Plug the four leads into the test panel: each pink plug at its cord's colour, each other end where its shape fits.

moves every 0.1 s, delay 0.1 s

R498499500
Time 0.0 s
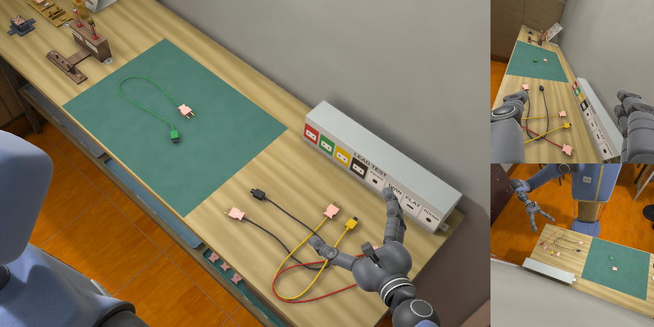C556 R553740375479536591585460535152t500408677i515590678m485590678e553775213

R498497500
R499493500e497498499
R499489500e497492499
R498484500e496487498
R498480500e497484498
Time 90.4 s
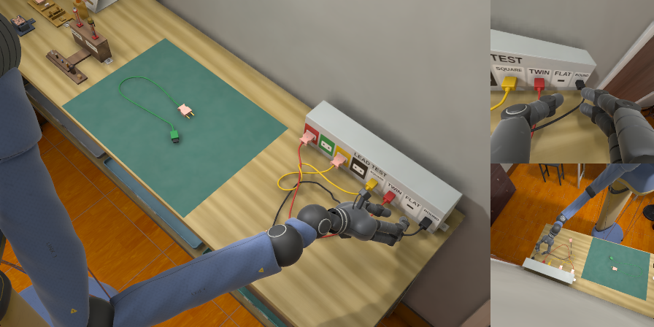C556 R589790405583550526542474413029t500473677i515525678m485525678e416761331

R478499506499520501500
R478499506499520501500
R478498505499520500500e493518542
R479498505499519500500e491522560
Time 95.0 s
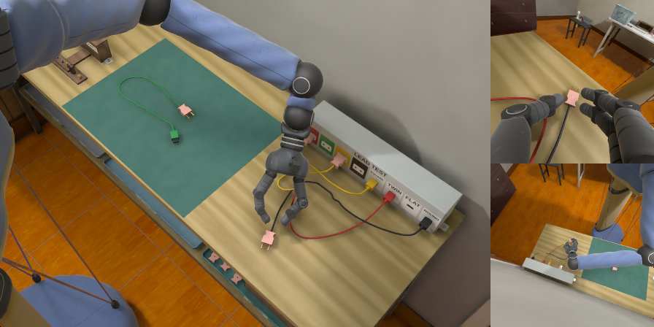C556 R518798410476562425403479513029t500473677i515525678m485525678e441707511

R499499499
R498501497e506497499
R497504494500501500500e510494499
R496509490500502500500e514492498
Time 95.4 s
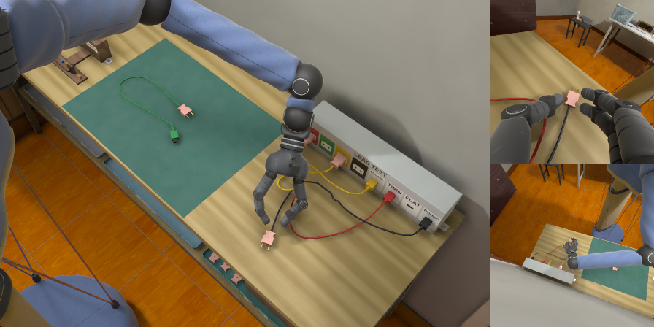C556 R518798410476562425403479513029t500473677i515525678m485525678e441707511

R495513488500502500500e514498495
R495513489
R495511491500501499500
R495509494
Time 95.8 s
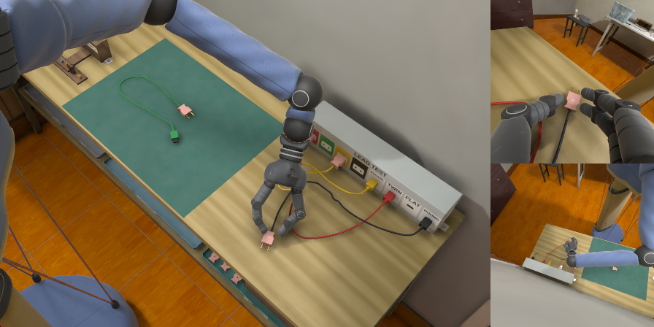C556 R516803406474561425404479516029t500473677i515525678m485525678e444706510

R496508495
R497506497
R498503498
R498501499
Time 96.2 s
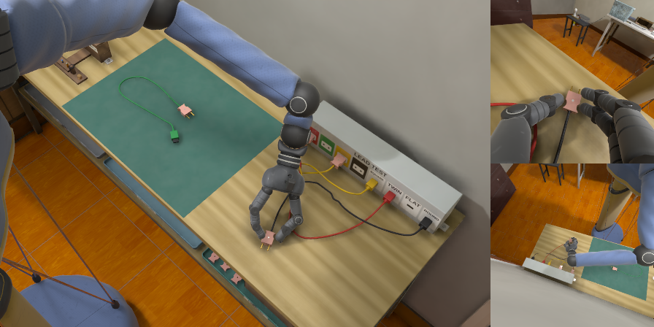C556 R515807404474561425403479516029t500473677i515525678m485525678e444708508

hold
hold
Rt500501500i500483495m500484496
Rt500518498i500482494m500481494
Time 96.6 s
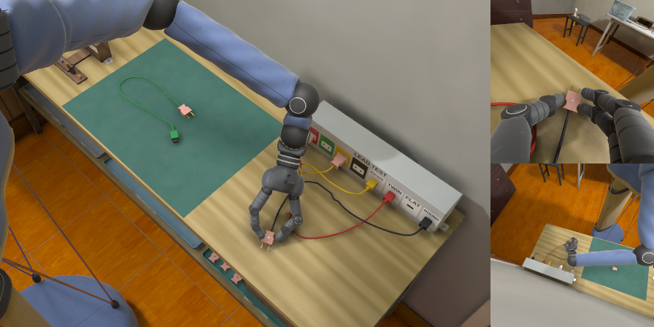C556 R515808404475561425403480516028t500473677i515524678m485524678e444708508

Rt500521495i500483494m500482493
Ri500485495m500482492
hold
Rt500512495
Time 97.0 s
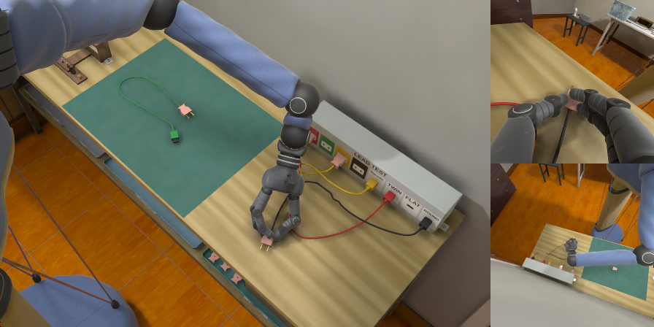C556 R515808404474561425403479516007t500481677i515504671m485518677e444708508

Ri500498499
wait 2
R499494499
R500487501
R501476503
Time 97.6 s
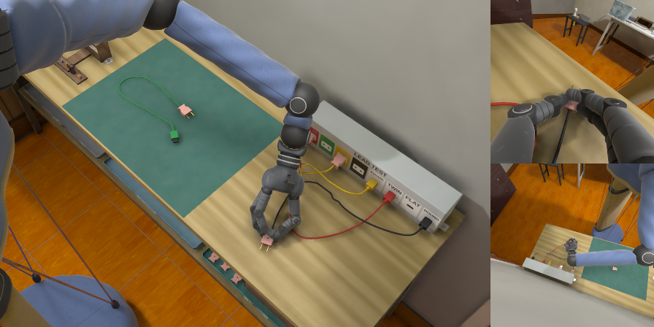C556 R515807404474561425404479516004t500481677i515498669m485518677e444708509

R502468504500498500500
R503468505500495500500
R504473506500492500500
R506483507499487501500
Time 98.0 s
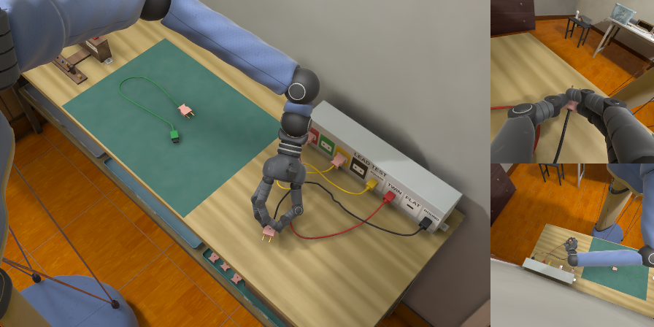C556 R515798406476562425403479514004t500481677i515498669m485518677e441704513

R508492507499483501500
R508497507500481500500
R508498507500480500500
R508499507500480500500
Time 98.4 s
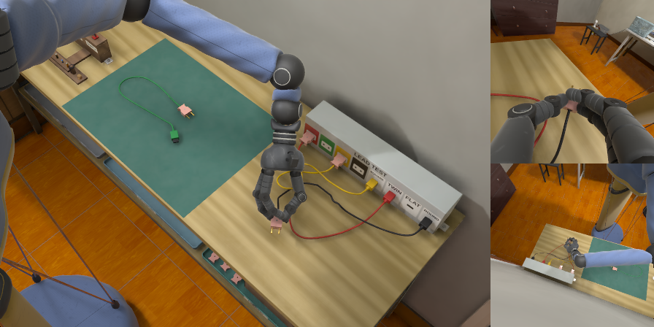C556 R520792409493562422403479491004t500481677i515498669m485518677e426709515

R508498507500480500500
R508498506500480500500
R508499506500480499500
R508499506500480499500
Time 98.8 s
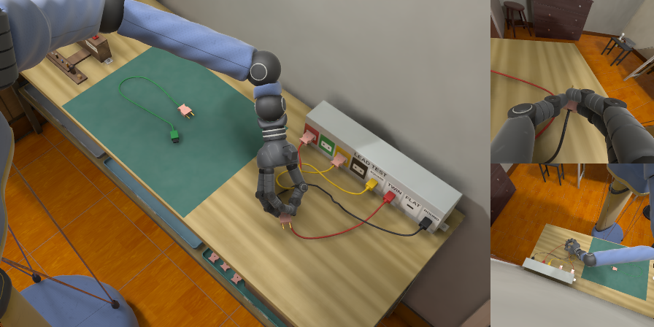C556 R524791412516562423409478464004t500481677i515498669m485518677e409717514

R509498506500480500500
R509498506500480500500
R508499506500480500500
R508499506500480500500
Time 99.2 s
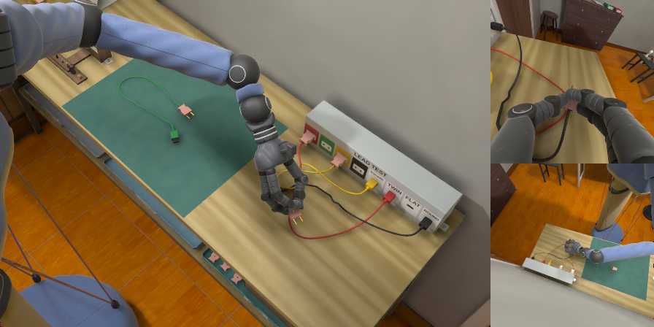C556 R529791415534562429421478442004t500481677i515498669m485518677e394726510

R509498505500480500500
R509498505501480499500
R509498505501480499500
R509498505500480500500
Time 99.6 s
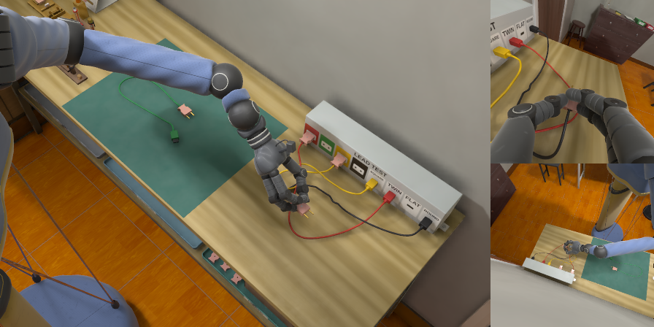C556 R533791418553562442441477423004t500481677i515498669m485518677e383734503

R509499505500480500500
R509499504500480500500
R509499504501480500500
R510498504501480499500
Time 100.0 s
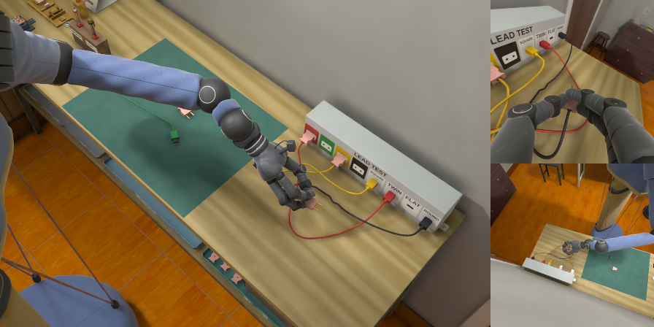C556 R538791421567562459466477409004t500481677i515498669m485518677e376743493

R511498504501480499500
R510498504501480499500
R510498504501480500500
R510498504500480500500e503523466
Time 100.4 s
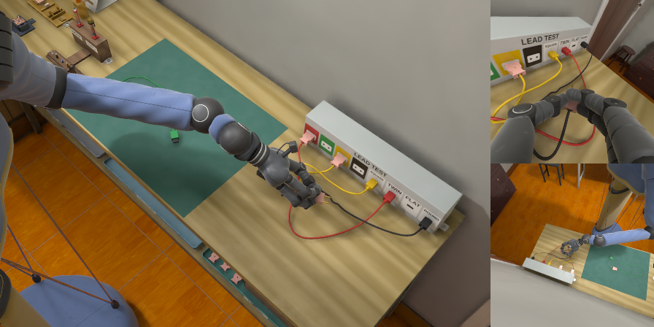C556 R544791425577562482496477403004t500481677i515498669m485518677e372753480

R511498504500480499500e507522466
R512498505501480499500e510522465
R511498504501480500500e516521465
R511498503501481500500e520524457
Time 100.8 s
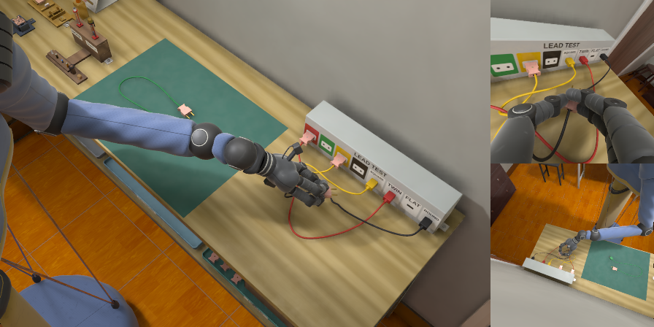C556 R548790427579562501520476405004t500481677i515498669m485518677e373762467

R511498503501482500500e523526449
R510498502501482500500e529524446
R511497502502482499500e537521446
R512498503502482499500e545519443
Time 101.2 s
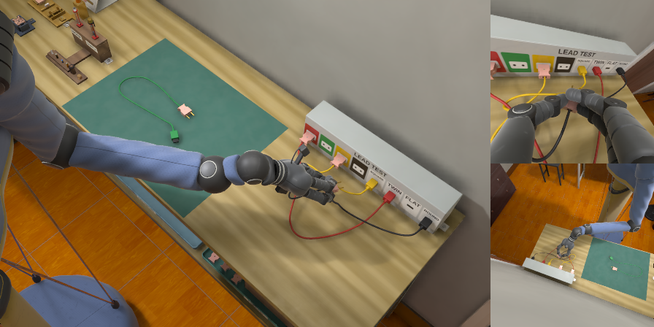C556 R553790431574563523547475415004t500481677i515498669m485518677e381772446

R512498505502480500500e552517437
R513497506502479501500e559510443
R513497505502479501500e561504447
R514499506502481501500e554502444
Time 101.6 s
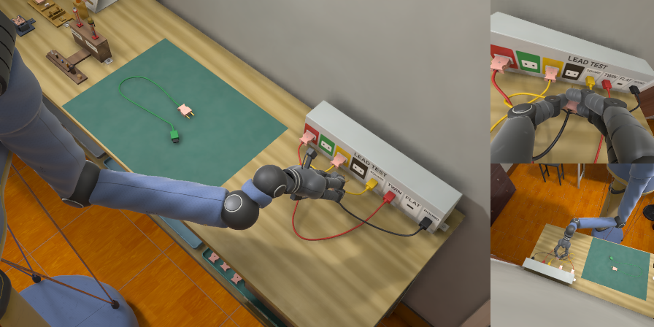C556 R557790433568562539565475428004t500481677i515498669m485518677e397778423

R513503507501484501500e543501441
R513507508501488501500e531499448
R512511510e519498466
R510512510502497500500
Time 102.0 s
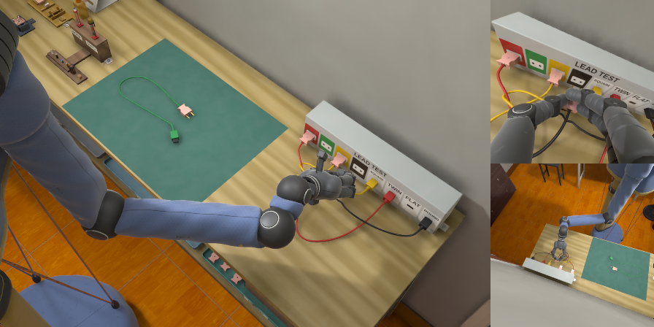C556 R562792436556563554580475446004t500481677i515498669m485518677e413779401

R506509508
R504504504
hold
hold
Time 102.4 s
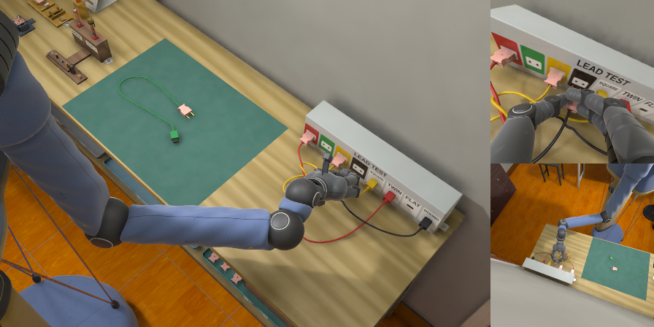C556 R566797440553562557583476449004t500481677i515498669m485518677e415779398

hold
hold
hold
R500498500
hold
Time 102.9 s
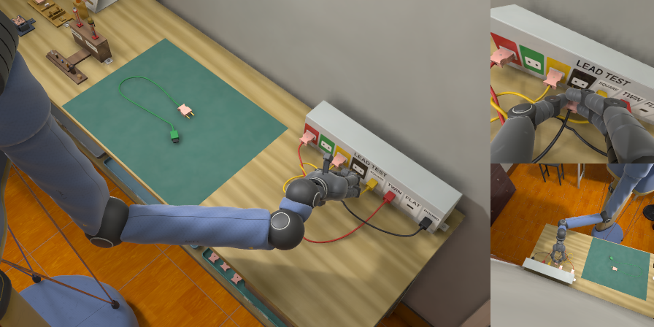C556 R566797440553562557583476449004t500481677i515498669m485518677e415779398

R499498500
R499498500
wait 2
R501497500499500500500
R503496501
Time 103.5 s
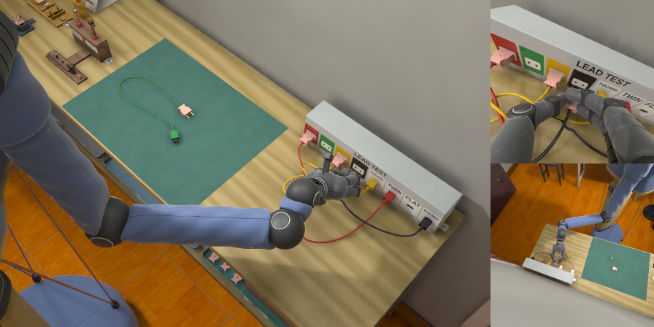C556 R566797440553562557583476449004t500481677i515498669m485518677e415779398

R504497502499501500500
R504498503
R503498504
R503499503
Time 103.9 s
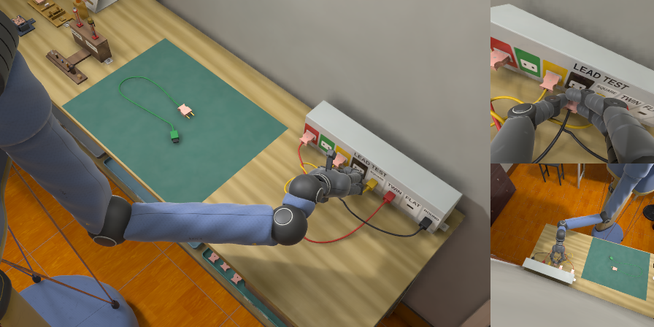C556 R568796441554563556582476449004t500481677i515498669m485518677e416778399

R502499502
R501499501
hold
hold
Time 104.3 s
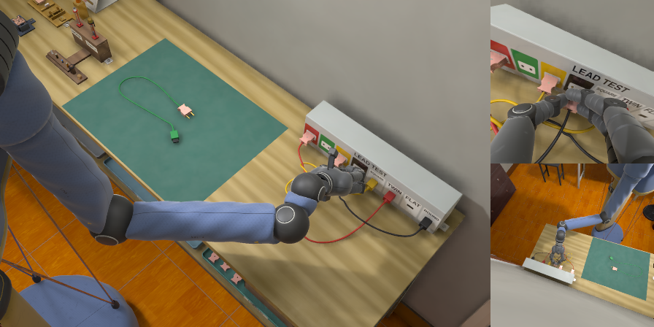C556 R569797442554563556582476449004t500482677i515498669m485518677e417778399

R499498500
hold
hold
R500499501
R501499502
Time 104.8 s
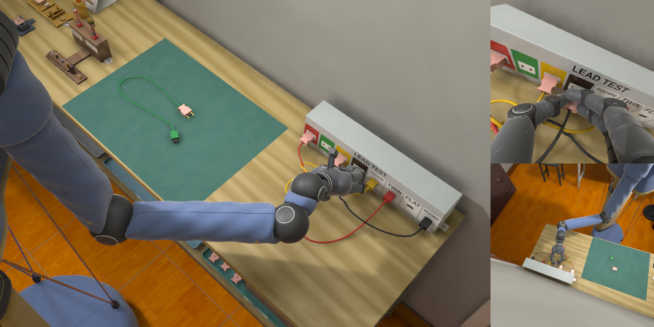C556 R569797442554563556582476448004t500482677i515498669m485518677e417778399

R503499504
R504499505
R505499507
R505499507
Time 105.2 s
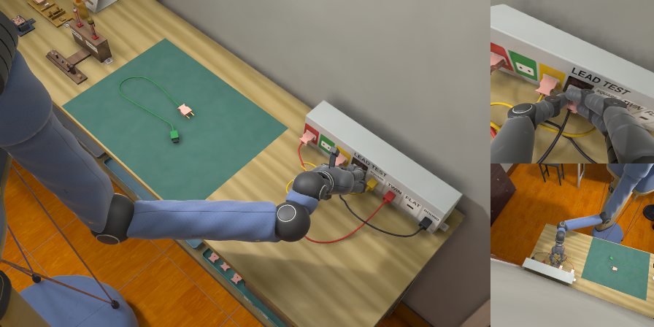C556 R570797443554563556582476448004t500482677i515498669m485518677e418778400

R506499508
R507499509
R505499508
R506500509
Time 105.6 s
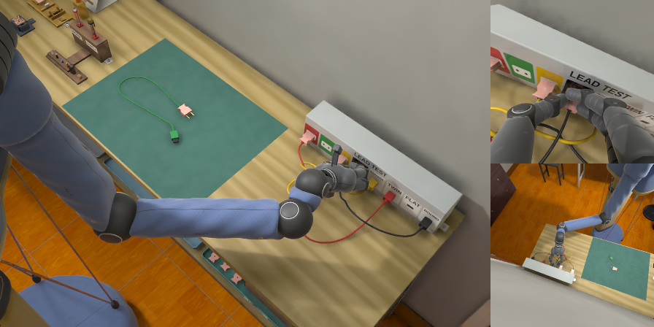C556 R572797445554563556582476448004t500481676i515498669m485517676e419778401

hold
hold
R503499506
R501499503
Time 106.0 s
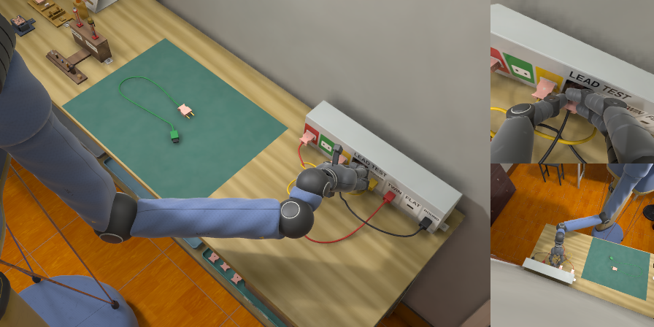C556 R572797445553564556582476449004t500481676i515498669m485517676e420777401

R499498501
R497498500
R497498500
R498498500
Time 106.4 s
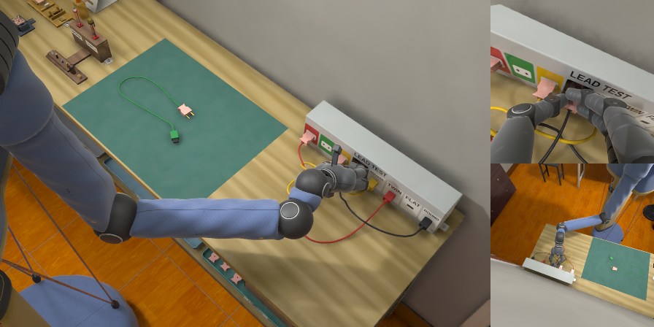C556 R572797445554563556582476449004t500482676i515498669m485518677e419778400

Re503499503
hold
hold
hold
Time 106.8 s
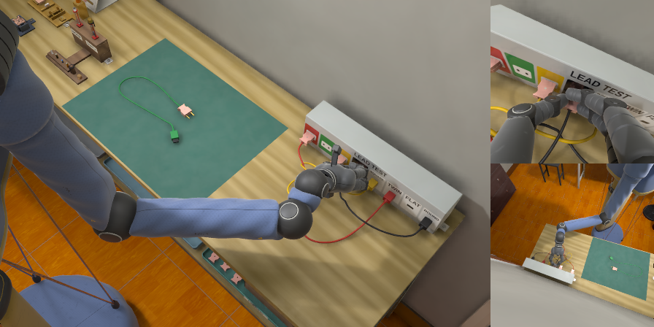C556 R572797445554563556582476448004t500482676i515498669m485518677e419778401

Re504499515
Re505497530
Re506496536
Re507495536
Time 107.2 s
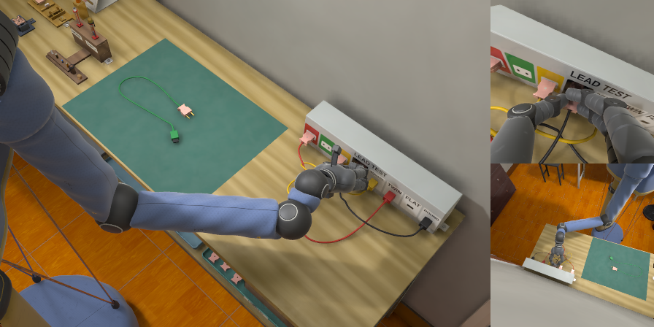C556 R572797445554563556582476448004t500482676i515498669m485518677e419777407

R498498500e508494535
Re508492535
Re509491534
Re511490534
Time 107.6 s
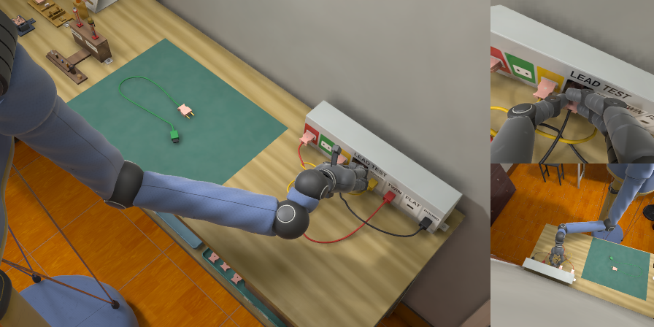C556 R572797445554563556582476448003t500482676i515498669m485518677e421775422

Re512489533
R499497501e512488532
Re513487531
R498498501500499500500e514486531
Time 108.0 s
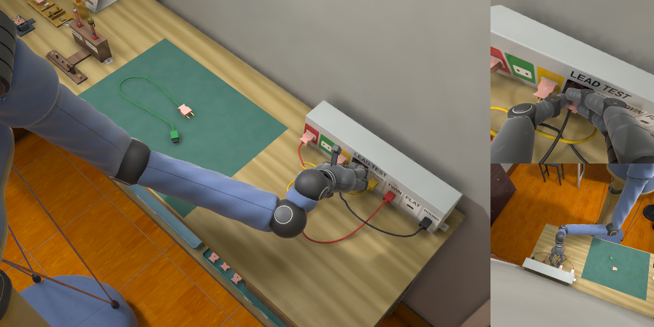C556 R572797444554563556582475448003t500482676i515498669m485518677e425771437

Re514484530
R499497501e515484529
Re515483528
Re515483527
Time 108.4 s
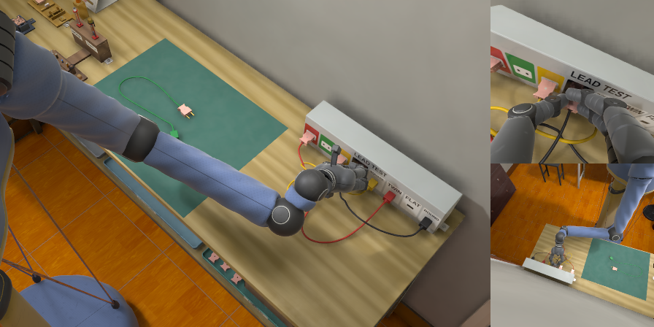C556 R572797444554563556582475448003t500482676i515498669m485518677e429765450

Re516482525
R499497502e516482524
Re515481523
Re515481522
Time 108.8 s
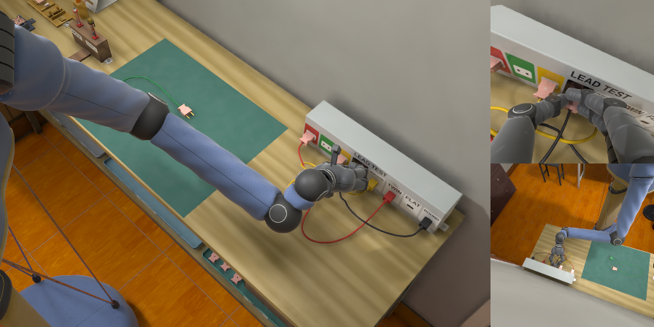C556 R572797444554563555582475448003t500483676i515498669m485518677e435757461

Re514482520
R499497502e513483518
Re511484516
Re510485514
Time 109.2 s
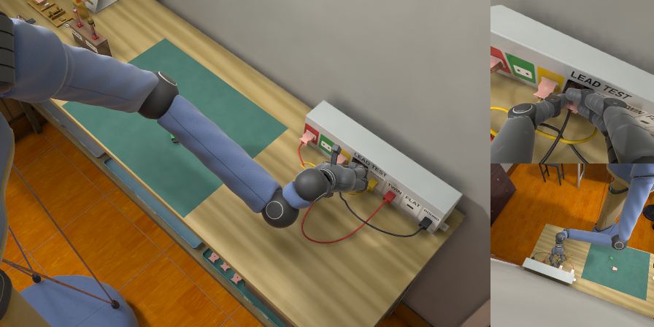C556 R572797444554563555582475448003t500483676i515498669m485519677e441749471

Re508486512
R499497503e506488510
Re504491508
Re503492507
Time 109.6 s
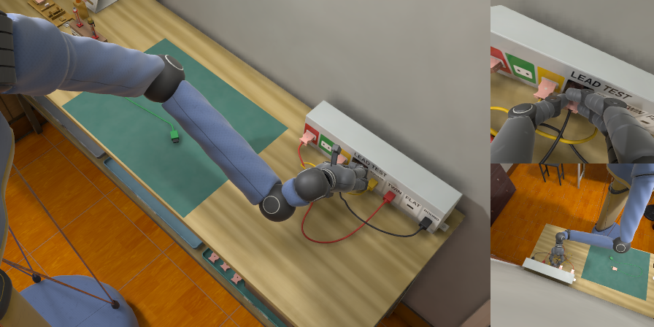C556 R572797444554563555582476448003t500483676i515498669m485519677e445741479

Re503490509
Re505485513
Re506481518
R499497503e507477522
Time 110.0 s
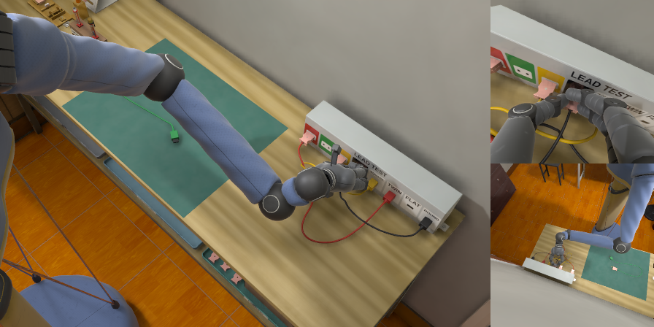C556 R572797444554564555582476448003t500483676i515498669m485519677e445741479

Re507474525
R499496504501499500500e502485514
Re495498504
Re495500502
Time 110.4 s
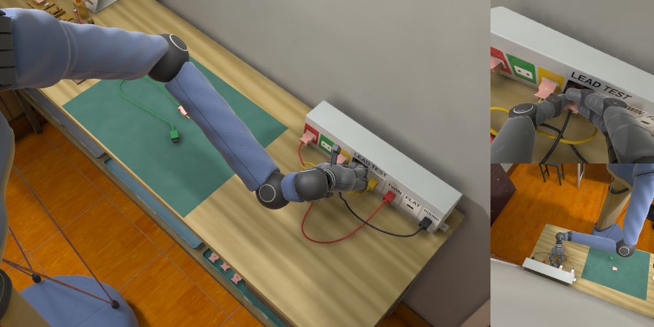C556 R572797444554563556582476448002t500484676i515498669m485519677e448732487

Re495502502
hold
Rt500507498m500485495e496501501
Rt500502499m500495499
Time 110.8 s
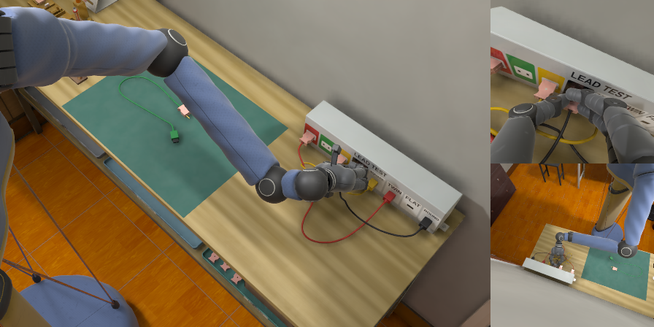C556 R572797444554563555582476448002t500484676i515498669m485519677e448730490

R499496503t500499500i500501500m500501500
R499495503t500497500i500503500m500502500
R498493501t500496500i500504501m500503500
R495489498t500494500i500507501m500504500
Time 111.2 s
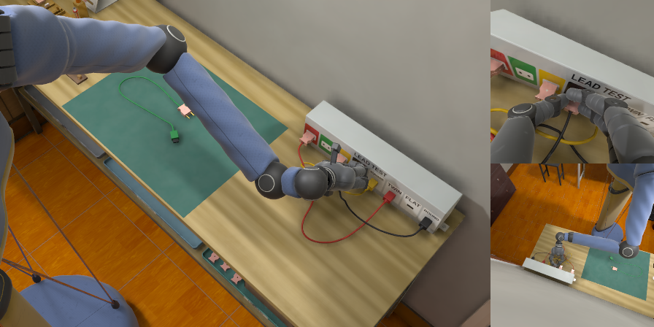C556 R571796444554563556582476448006t500482676i515500669m485522677e447728491

R492485493500501500500t500493500i500516505m500507500
R486482491500504499500i500518506m500504500
R480483492500507499500i500516506m500500501
R476486498500512499500t500498501i500510504m500497501
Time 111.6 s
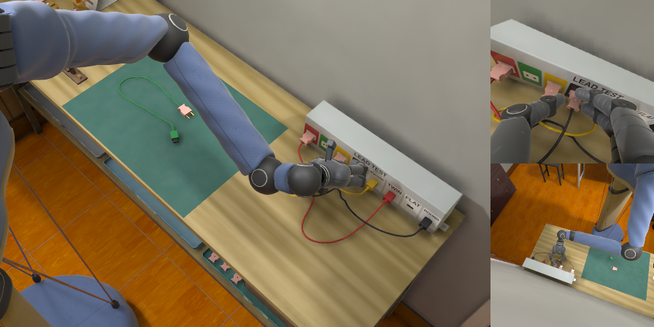C556 R567791443556563553580475445024t500475676i515516675m485528677e449723495

R474491502500515498500i500506502e435518516
R475493505500516498500i500503501e423523513
R477493505500516498500i500502501e418526505
R477495505499517498500e413528499
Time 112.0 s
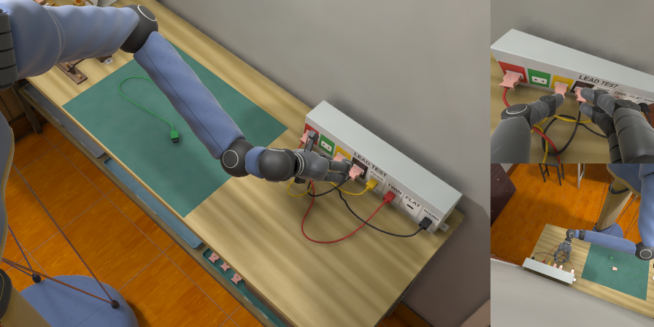C556 R557787444567562540566474430028t500473677i515524677m485525678e429724504

R476495505499518497500e415519499
R475494507499518497500e425503505
R473494508499519497500e437485514
R473495509499520497500
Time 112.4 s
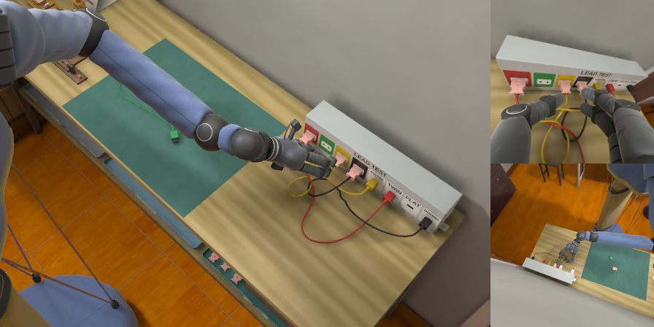C556 R549785446576560525549472418029t500473677i515525678m485525678e398729507

R473494509499521498500
R473494508498521498500
R473493508498520498500
R473493508499520498500e475453523
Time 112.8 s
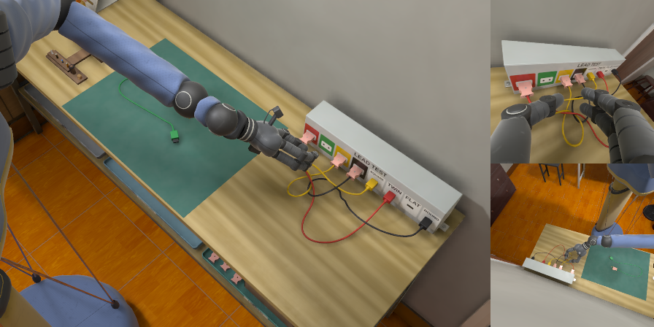C556 R537782449582558499520470407029t500473677i515525678m485525678e379715517

R473493509499520498500
R474494509499520498500
R473495510499521498500
R471495512499520498500
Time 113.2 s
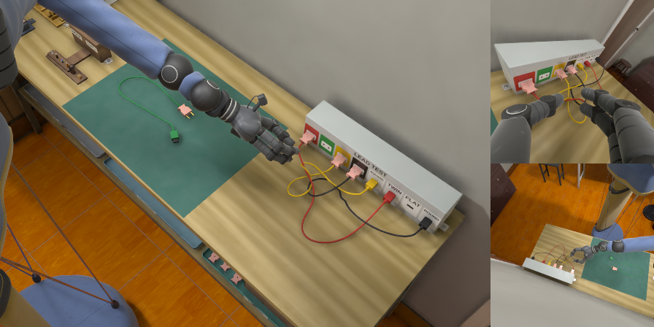C556 R527780453580555476493469405029t500473677i515525678m485525678e368697525

R467497517499519499500e485460512
R462501521499519499500e486462510
R457504526499518498500e484463508
R454506529499517498500e485468505
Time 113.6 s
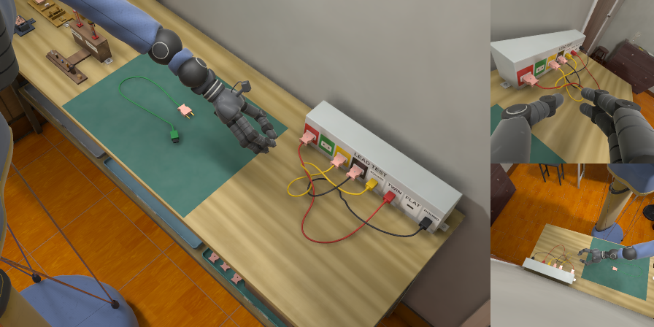C556 R512780460572553455467469411029t500473677i515525678m485525678e360681529

R453506531499517499500
R453507531499517499500
R453507531500518498500
R453507531500518498500e507474507
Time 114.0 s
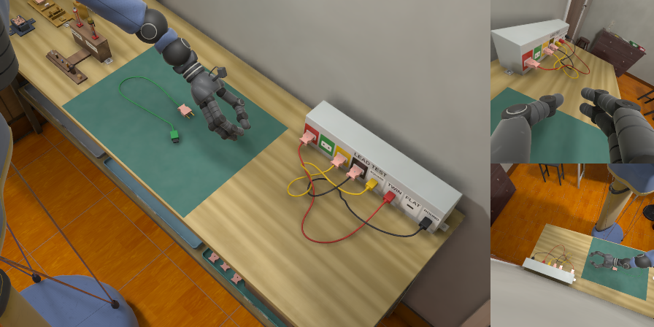C556 R493783473561551439446469422029t500473677i515525678m485525678e354669531

R453507531499517499500e515472509
R453507531499517499500e519474509
R454506530500517499500
R453506530500518499500
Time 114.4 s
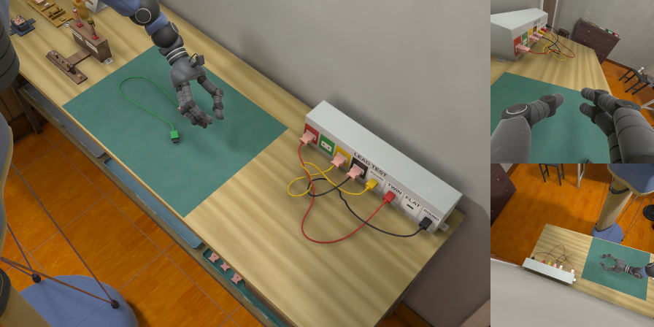C556 R474786486546549426428471437029t500473677i515525678m485525678e357657534

R453507531500518498500e527487507
R456508528500517499500e523497504
R460511521499515499500e523506503
R469514511499511499500e521512503
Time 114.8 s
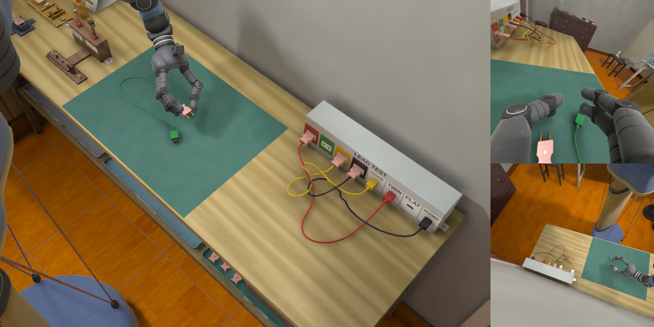C556 R455789498528548417415473455029t500473677i515525678m485525678e364651536

R480519500500508500500e517519501
R490518493e511521500
R496513492e507519500
R497508493e502516499
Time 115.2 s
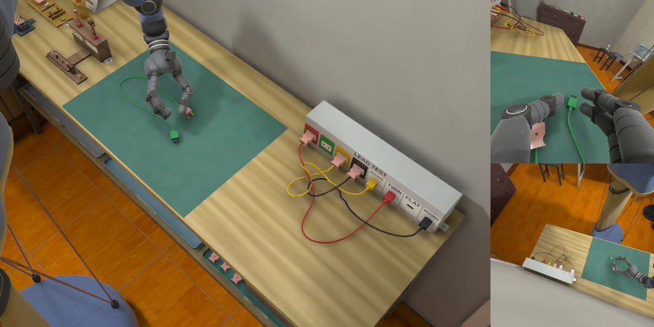C556 R448796499521547414411473463029t500473677i515525678m485525678e368657536

R499503496e501512499
R499501498e503509500
Re505505501
hold
